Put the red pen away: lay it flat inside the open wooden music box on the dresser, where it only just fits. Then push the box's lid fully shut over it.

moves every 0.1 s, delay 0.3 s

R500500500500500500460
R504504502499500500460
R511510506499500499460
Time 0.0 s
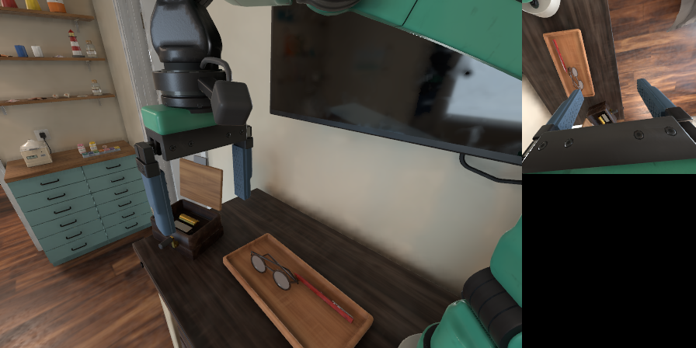C526 R487534300500600500427500432076

R520518511498500497500
R527526515497501496460
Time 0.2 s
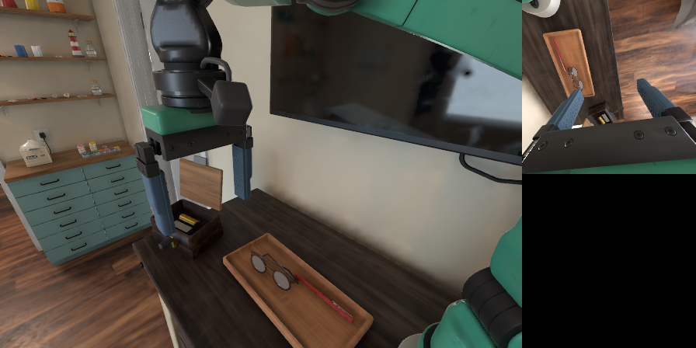C526 R487534299500600500427500432076

R532531518496501496479
R535534519495501496500
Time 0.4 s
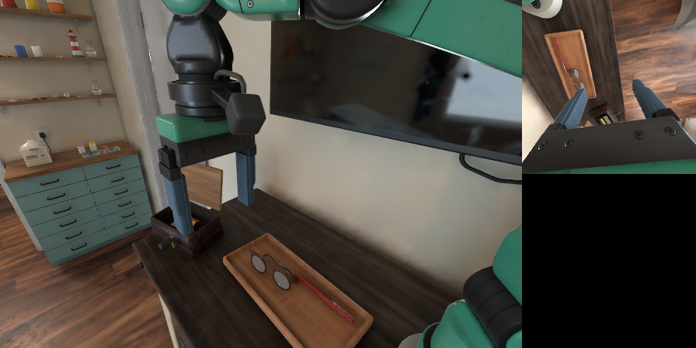C526 R489536301500600499427500432064

R534534519495500496500
R533534519496500496500
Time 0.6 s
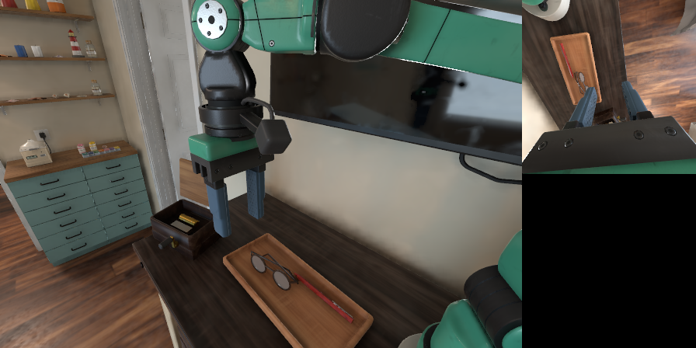C526 R495542304503600497426500432036

R534536519496501495500
R533537518496501495500
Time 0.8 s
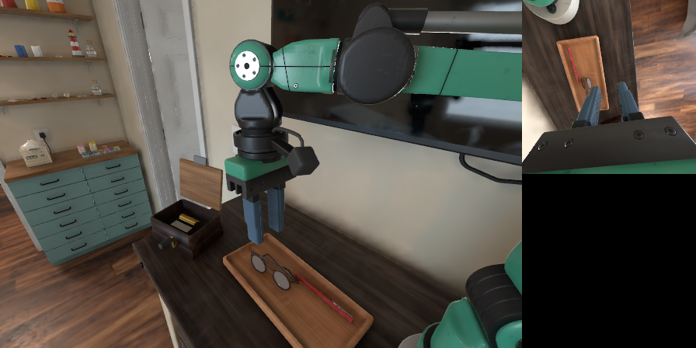C526 R502549308506600493426500433024

R530539517496501496500
R527540516496500496500
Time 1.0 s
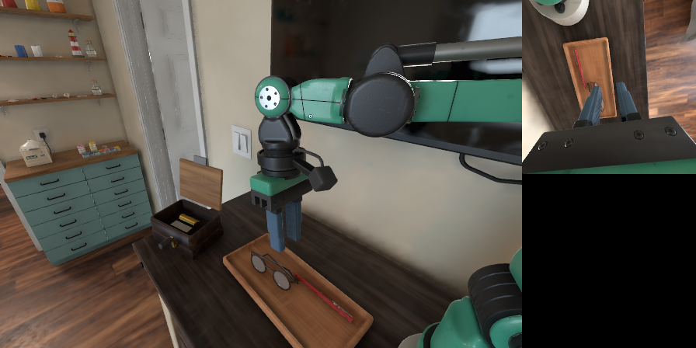C526 R511558313509599489426499433021

R526541515495500495500
R524540513496501496500
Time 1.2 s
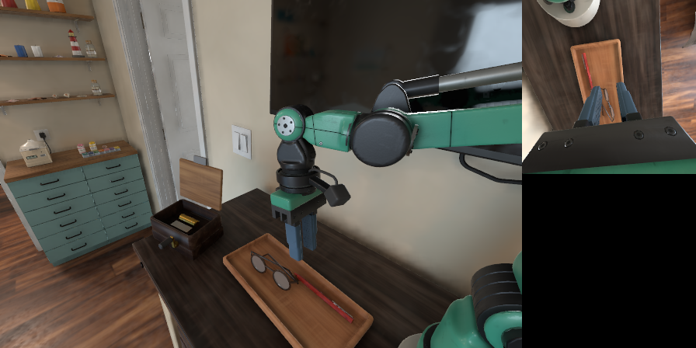C526 R517564316511598487425500434021

R518533510497501497500
R512524507498500497500
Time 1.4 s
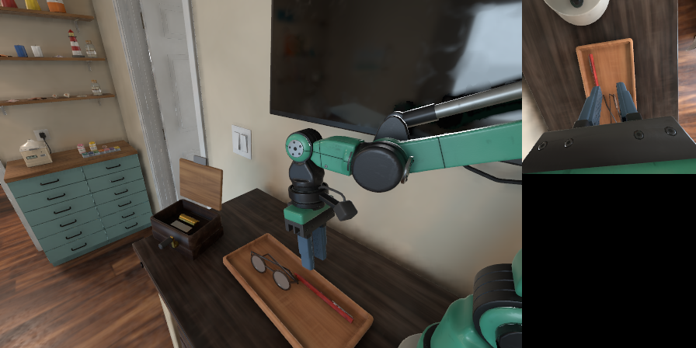C526 R524575320515597482425500434021

R507514504
R503505502
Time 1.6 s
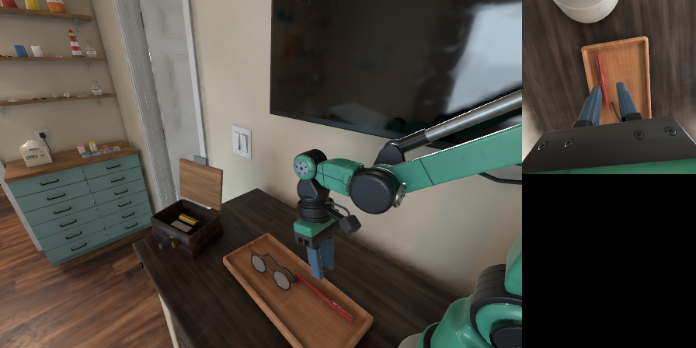C526 R529583322517596479424499435021

R501501501500500500500
hold
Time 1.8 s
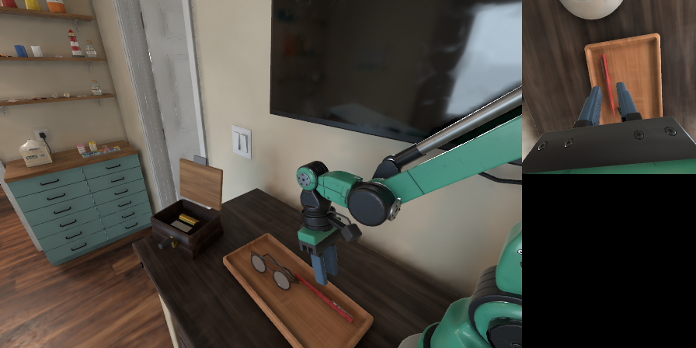C526 R530587323519596478424500435021

hold
R496505504
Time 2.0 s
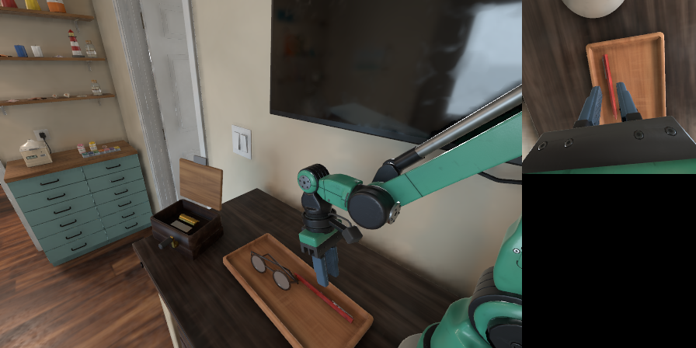C526 R531588324519596478425500434021

R492513509
R492521510
R494526508
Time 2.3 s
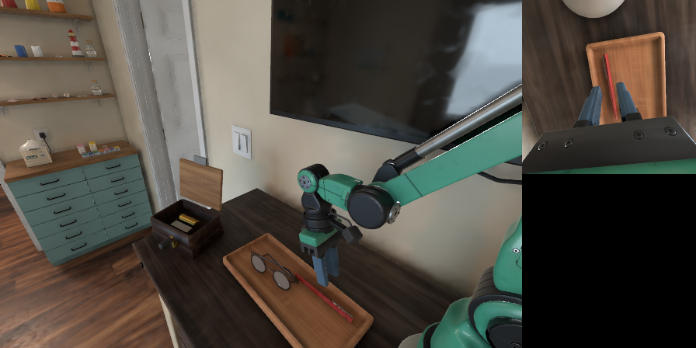C526 R531588324519596478425500434021

R496526505500501500500
R499519502
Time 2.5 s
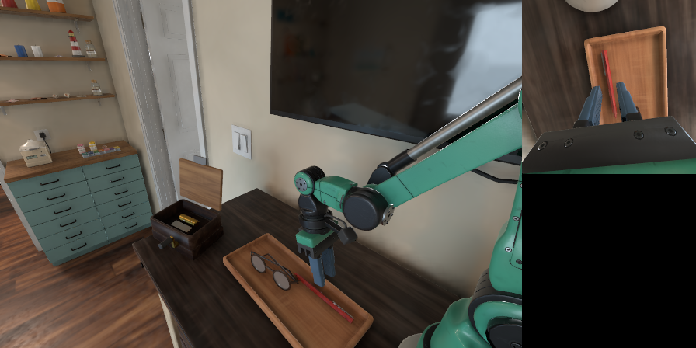C526 R530590325519596478425500434021

R500511500
hold
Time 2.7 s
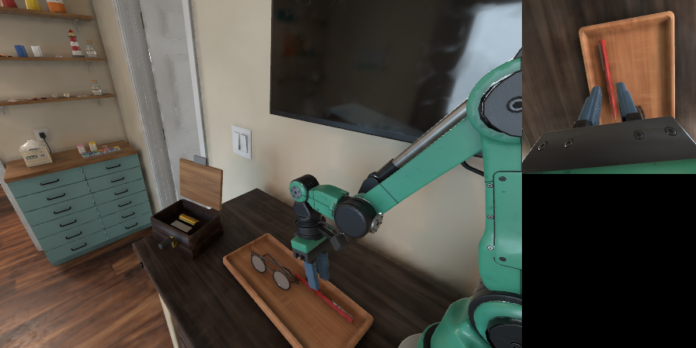C526 R528596327519596478425500434021

hold
R500500500500500500479
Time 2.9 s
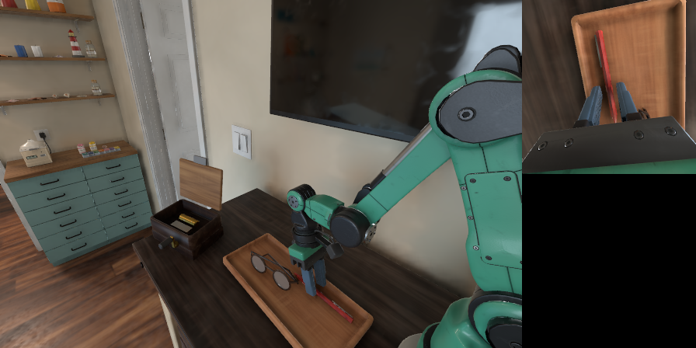C526 R528601328519596478424500435021

hold
hold
